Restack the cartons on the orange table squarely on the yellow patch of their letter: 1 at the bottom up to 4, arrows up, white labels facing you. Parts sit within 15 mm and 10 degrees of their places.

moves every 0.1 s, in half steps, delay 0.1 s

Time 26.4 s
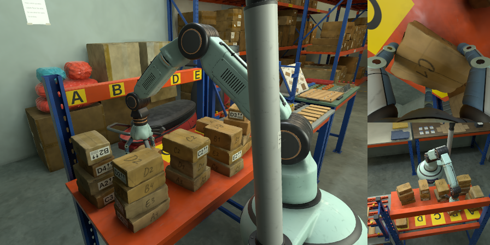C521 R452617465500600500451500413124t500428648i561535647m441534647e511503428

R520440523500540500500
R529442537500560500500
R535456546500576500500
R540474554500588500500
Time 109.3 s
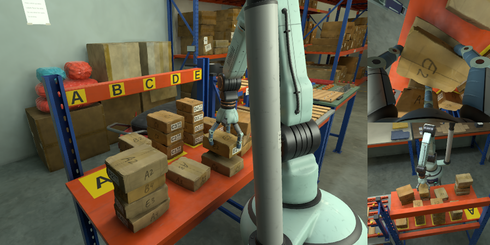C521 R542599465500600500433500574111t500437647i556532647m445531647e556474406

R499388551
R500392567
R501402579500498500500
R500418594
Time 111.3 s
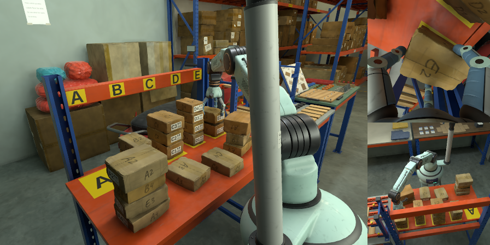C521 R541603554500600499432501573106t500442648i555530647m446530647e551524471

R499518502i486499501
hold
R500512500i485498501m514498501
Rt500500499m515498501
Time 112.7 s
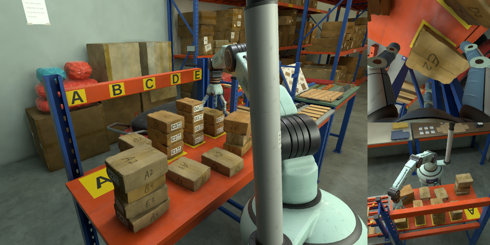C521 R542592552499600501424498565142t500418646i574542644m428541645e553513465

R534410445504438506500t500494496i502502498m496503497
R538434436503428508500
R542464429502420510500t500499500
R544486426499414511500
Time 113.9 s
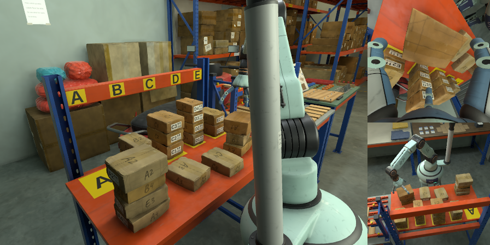C521 R567581509486597481446476419142t500409642i579545641m421546641e564488442

R504512493498490499500
R501504498
R500500500500500500500
R500500500
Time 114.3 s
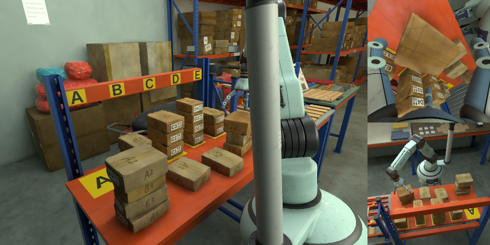C521 R568583507488597479452476416142t500409642i579545641m421546641e564489442

R500502500t500506504i497498503m503498503
R499512497500504500500i496498503
R500526496500506500500t500506503i496497503m504497503
R500542496500506500500t500504502i494497504m506496504
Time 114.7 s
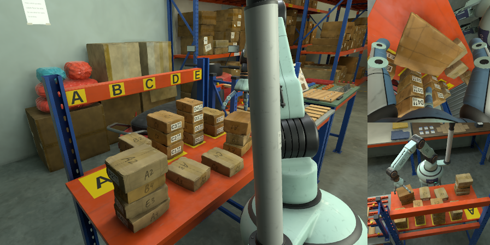C521 R568585507487597479450476417142t500414645i576544643m423544643e564489443

R500552496500506500500t500503501i495497503m506497503
R499544497i495497502m505497502
R500532500t500502501i494497501m505497501
R500518500t500503500m505497500
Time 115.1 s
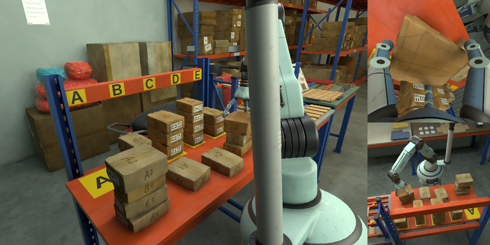C521 R568595506487597479448476418142t500418646i570540647m430541646e564491446

Rt500504500i496498500m504498500
Rt500504500i501500500m500501500
Rt500504500m499501500
Rt500504501i493496502m508495502
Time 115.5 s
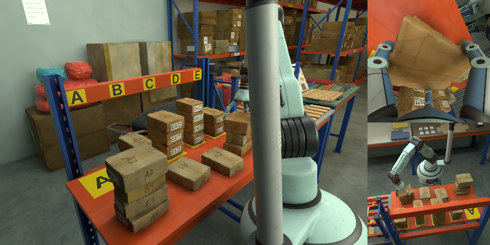C521 R568596506487597480448476418141t500422647i568539647m432539646e564491446

Rt500508503i485492504m516491504
Rt500513504i479488504m521488504
Ri481490504
Rt500513503
Ri483491503m518491503
hold
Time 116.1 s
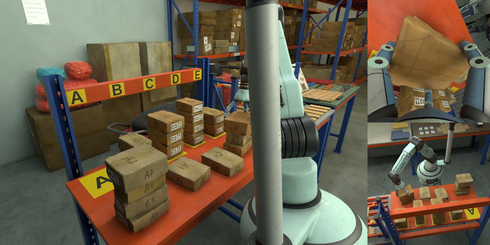C521 R568596506487597480447476418134t500424648i565536648m435536647e564491446

hold
R497492496501502498500
R495480493504504497500
R488468483513508493500
R480462472521512486500
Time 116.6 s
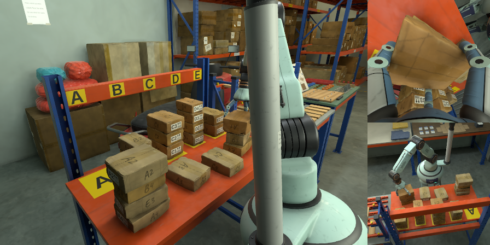C521 R567593505489598485444482419133t500424648i565536647m435536647e562487440

R470460461527516478500
R462464454532520471500
R460474451534524468500m517490503
R459486448535524466500
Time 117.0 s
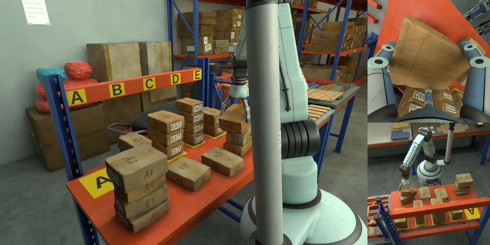C521 R560586495510599509432513428133t500424648i565536647m436536647e556477418

R456496449533524465500
R456502449529524463500
R458508450529524461500i484490503
R459514453529524459500
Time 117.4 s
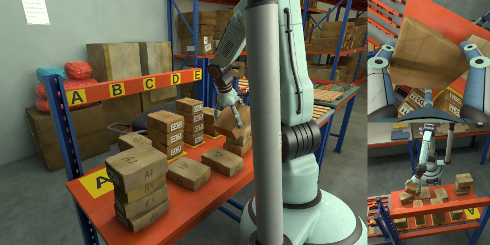C521 R552587484540588528430548448133t500424648i565536647m435536647e554475408

R458518454528524458500
R456520454526524457500
R458520454523524458500
R459520453521524457500
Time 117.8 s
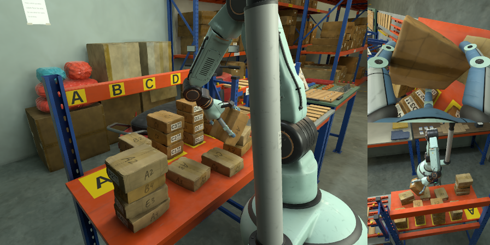C521 R544590474570563533443577472133t500424648i565536647m436536647e538482418

R461524454518524455500m517489503
R463528457515524456500
R469530463512520463500
R478532471508516470500
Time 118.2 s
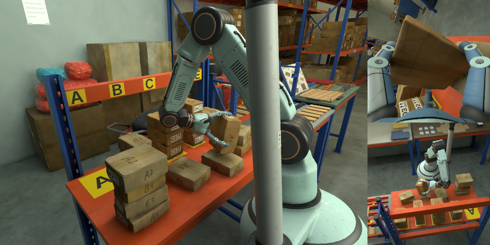C521 R536595465590534526467594491133t500424648i565536647m436536647e515498427

R487528482504510482500
R494522490502504492500i484489503m516488503
R499512497500502496500
hold
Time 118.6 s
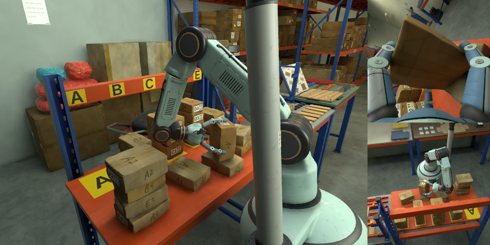C521 R534600462594524522476597495133t500424648i565536647m435536647e508507430

R500500500
hold
hold
R500504500
R500510500
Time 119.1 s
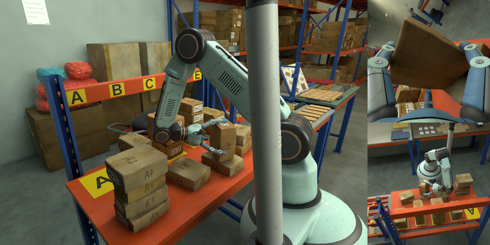C521 R534600462595524522476597494133t500424648i565536647m435536647e508507430

R500512500
R500510500t500512502i484488503m517489503
R500506500
hold
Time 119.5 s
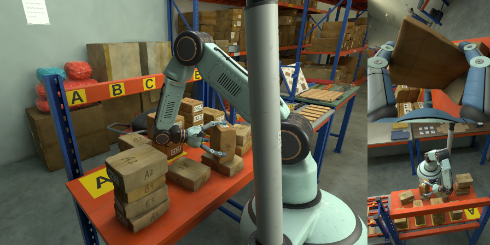C521 R534602462595524522477597495133t500423647i565534647m435534647e506509431

Ri486490503m517492503
hold
R500502500t500511503i489493503m513494503
Rt500504501i496498501m504498501
R498498499t500499500i501501500m499500500
R490492497t500497500i502502500m497502500
R479482496t500495500i504502501m496502501
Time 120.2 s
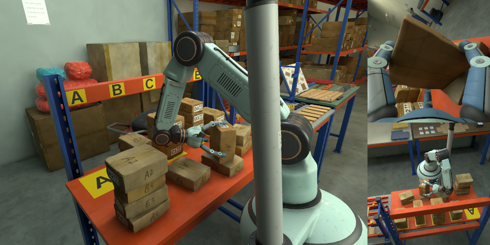C521 R534602462595524522477597494138t500421647i567535647m432535647e506508430

R471460495499504502500t500487494i513509494m487510494
R470436494500508504500i511509494m490509494
R478410496499512506500i507507495m493507495
R489394499498516508500
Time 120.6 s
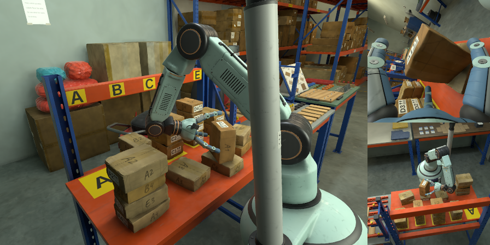C521 R528588460595527517473596495142t500409642i578544642m422544642e512500426

R500396504498524513500t500500499m499502499
R508412506500534518500t500501500
R515438510502546523500
R520462510503556526500
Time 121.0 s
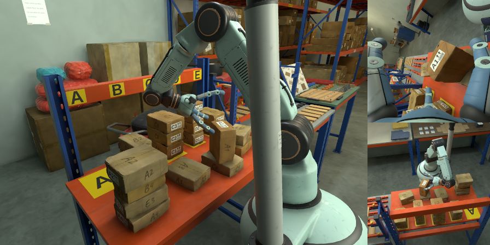C521 R529570461591541493459591504142t500409641i579545642m421545641e525490424

R523482512507560530500
R526492511511566532500
R527496509515572528500
R527498509516574521500
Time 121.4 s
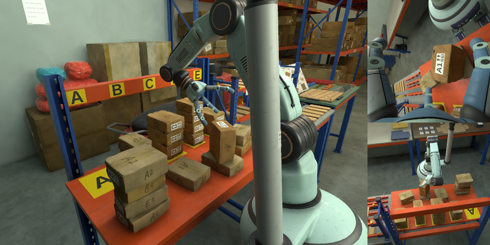C521 R533568462566562457449579534142t500409641i579545642m421546641e536487428

R531500509513580513500
R533500510510584507500
R533500510504590504500
R536500509502592501500
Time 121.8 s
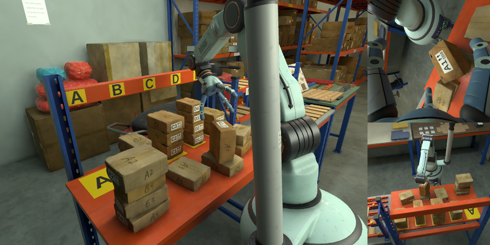C521 R539568463524570432476572565142t500409641i579545642m421546641e547485432

R537502507498592499500
R536500504496590500500
R534500503489584504500
R531502504483578507500
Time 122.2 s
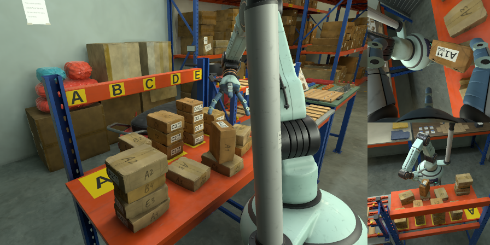C521 R545568464475566430522575563142t500409641i579545642m421546641e558484433

R530504504478574513500
R528508503475570519500
R524524501475564523500
R522542500479560525500
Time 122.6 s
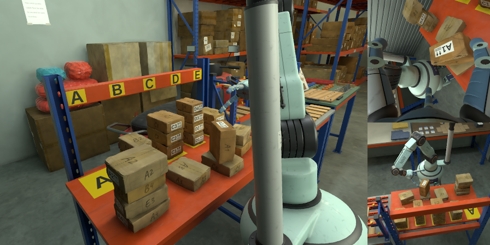C521 R550570466432548444537588531142t500409641i579545642m421546641e569486438

R521570499483554525500
R519592498488548523500
R514598498492538521500
R510592498496528513500
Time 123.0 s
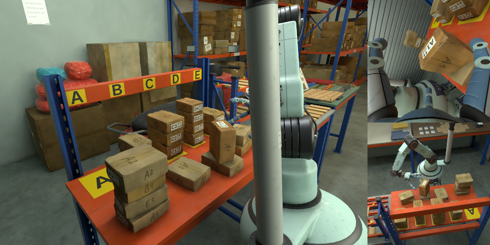C521 R553587466409528470527596509142t500409641i579545642m421546641e582496450

R505568498499518506500
R501544498500510504500
R500522500
hold
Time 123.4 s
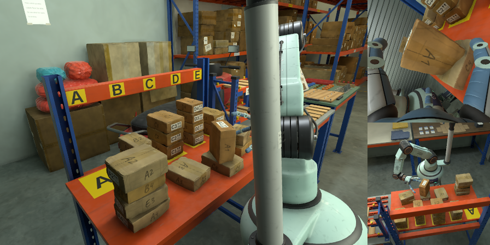C521 R554598467405523478523597505142t500409641i579545642m421546641e588504456

hold
hold
R487504498t500505503i494497503m504498503
R475508496
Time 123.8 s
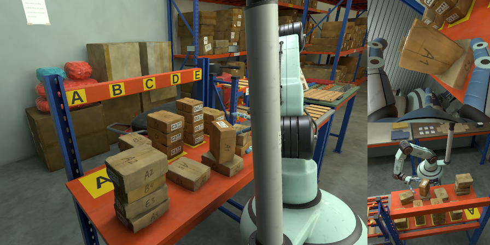C521 R553598466405524478523597506142t500410642i578545642m421545642e588504457

R464512496t500504503m505497503
R458516495t500503502i498499502m505497503
R463514493i498499502m504497503
R474510494t500503502i498499502m503498502
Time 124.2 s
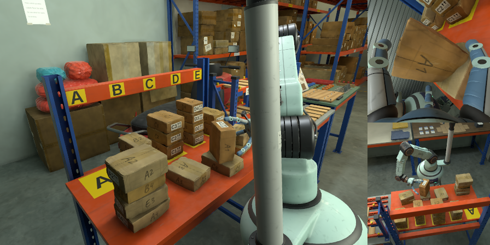C521 R545601465405524478523597506142t500415645i573542645m427542645e583505459

R487504496t500504501i496497501m504498501
Rt500505501i495497501m505498501
R500500500t500504500i495497500m505497500
Rt500504500i496498500m500500501
Rt500504500i496498500m499500500
